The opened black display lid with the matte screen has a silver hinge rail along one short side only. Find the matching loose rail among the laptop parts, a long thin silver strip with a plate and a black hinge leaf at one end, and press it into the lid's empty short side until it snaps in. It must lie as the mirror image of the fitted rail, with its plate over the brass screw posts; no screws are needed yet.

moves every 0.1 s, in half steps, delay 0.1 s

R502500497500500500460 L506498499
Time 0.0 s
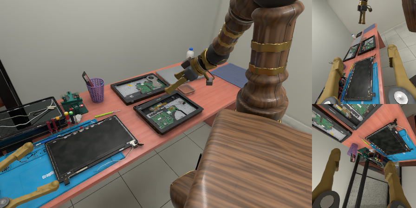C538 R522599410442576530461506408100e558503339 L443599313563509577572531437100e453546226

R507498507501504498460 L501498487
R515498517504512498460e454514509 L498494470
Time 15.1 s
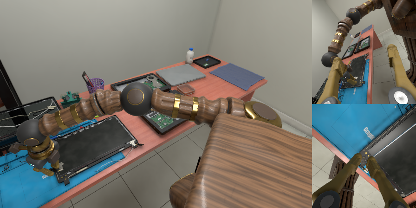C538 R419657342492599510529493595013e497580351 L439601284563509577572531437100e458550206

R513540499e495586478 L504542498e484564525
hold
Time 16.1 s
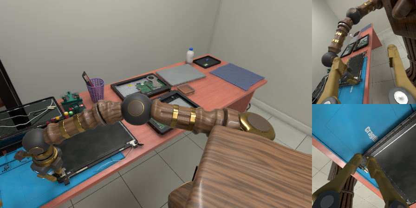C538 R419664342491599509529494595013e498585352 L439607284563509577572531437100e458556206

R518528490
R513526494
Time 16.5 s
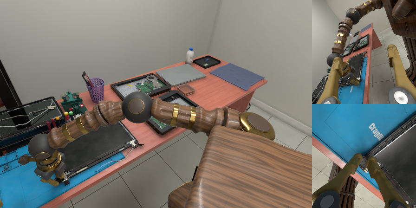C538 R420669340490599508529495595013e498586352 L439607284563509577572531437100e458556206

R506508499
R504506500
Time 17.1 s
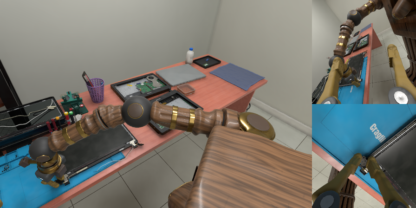C538 R419671340490599508530495595013e497588351 L439607284563509577572531437100e458556206

R510500499
R510496499
hold
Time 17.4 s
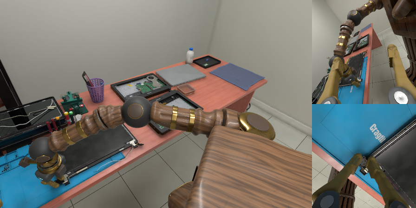C538 R419671340490599508530495595013e497588351 L439607284563509577572531437100e458556206

hold
R510498499502500501500
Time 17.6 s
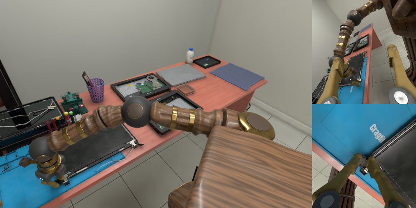C538 R419671340490599508530495595013e497588351 L439607284563509577572531437100e458556206

hold
R510496499
R510496499499500502500
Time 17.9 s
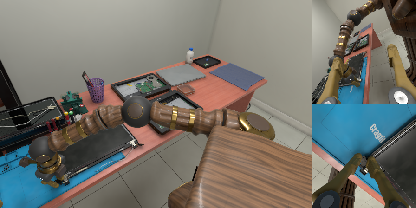C538 R419671340490599509530495595013e497588351 L439607284563509577572531437100e458556206

hold
hold
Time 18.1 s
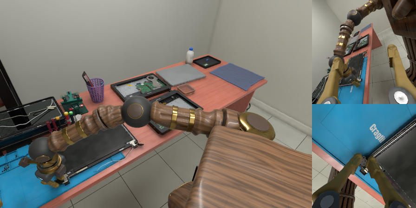C538 R419671340489599508530495595013e497588352 L439607284563509577572531437100e458556206

R510498499500500500511
hold
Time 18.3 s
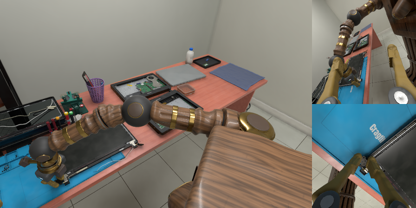C538 R419671340489599508530496595013e497588352 L439607284563509577572531437100e458556206

R510500499
hold
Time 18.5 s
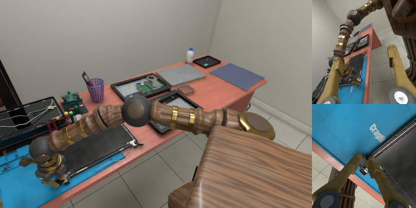C538 R419671340490599508530495595013e497588351 L439607284563509577572531437100e458556206

hold
hold
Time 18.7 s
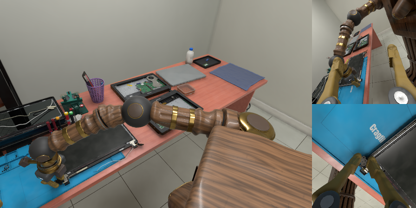C538 R419671340490599508530495595024e497588351 L439607284563509577572531437100e458556206

hold
hold
R510500499
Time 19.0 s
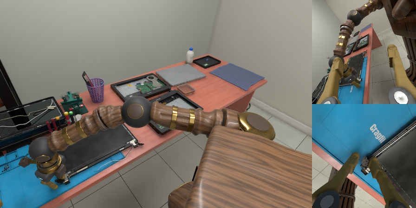C538 R419671340490599508530495595024e497588351 L439607284563509577572531437100e458556206

R513502499
R513506499
R513508499
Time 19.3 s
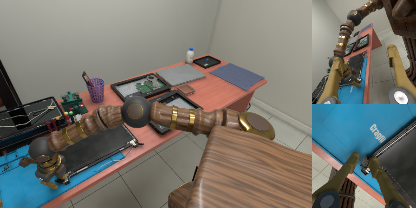C538 R419671340490599508530495595024e497589351 L439607284563509577572531437100e458556206

R513510499
R513512499
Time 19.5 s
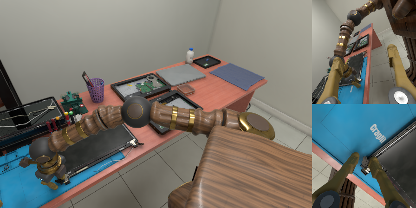C538 R419672340489599508530495595024e497589351 L439607284563509577572531437100e458556206

R513514499
hold
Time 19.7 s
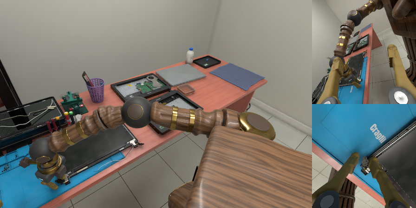C538 R419672340489599509530495595024e497589351 L440607284563509577572531437100e458556206

hold
hold
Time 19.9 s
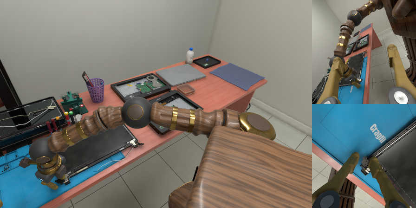C538 R419672340489599509530494595024e497589351 L440607284563509577572531437100e458556206

R513508499
R511500498
R511484498
R513464499499498502540
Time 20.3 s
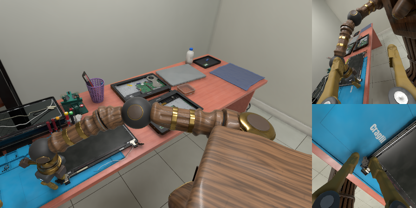C538 R419672340490599509530495595024e497589351 L439607284563509577572531437100e458556206

R519442496501498510540
R527426491501498520540
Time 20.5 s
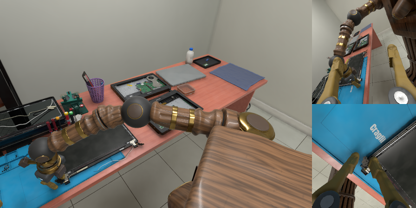C538 R420669340490599508530495595031e498585352 L439607284563509577572531437100e458556206

R535422489503498525531
R540424485501498529500e531412534
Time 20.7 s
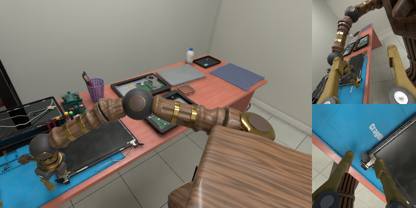C538 R421664340484598509529496596069e500575355 L439607284563509577572531437100e458556206

R542432487502498527500e530426524
R539442487501500524500e525444516
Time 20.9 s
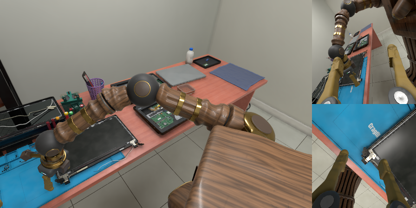C538 R425657339474596510529498596070e504565358 L439607284563509577572531437100e458556206

R530458491501500517500e515470507
R519474493
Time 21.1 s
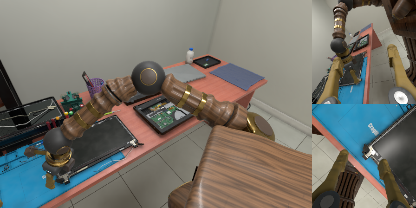C538 R427653338468594510529500596070e507559358 L439607284563509577572531437100e458556206

hold
hold
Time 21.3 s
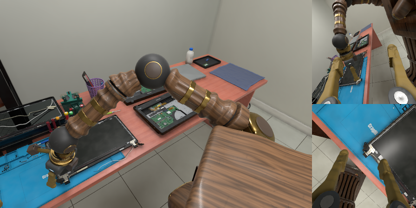C538 R428651338467594510529500596070e508557358 L439607284563509577572531437100e458556206

hold
hold
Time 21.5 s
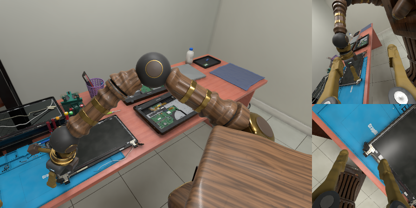C538 R428651338467594510529500596070e508557358 L439607284563509577572531437100e458556206

R504498498
hold
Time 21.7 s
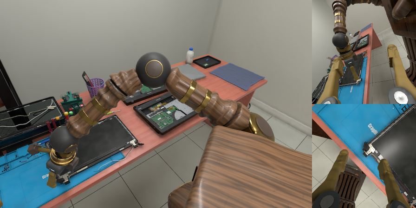C538 R428651338467594510529500596070e508557358 L439607284563509577572531437100e458556206

hold
hold
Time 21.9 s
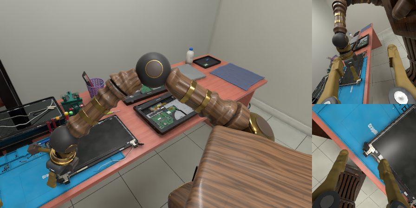C538 R428651338467594510529500596070e508557358 L439607284563509577572531437100e458556206

hold
hold
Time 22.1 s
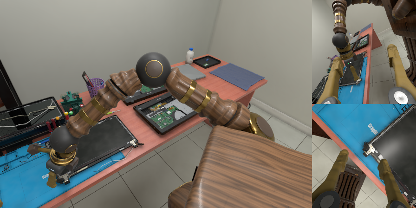C538 R428651338467594510529500596070e508557358 L439607284563509577572531437100e458556206

done
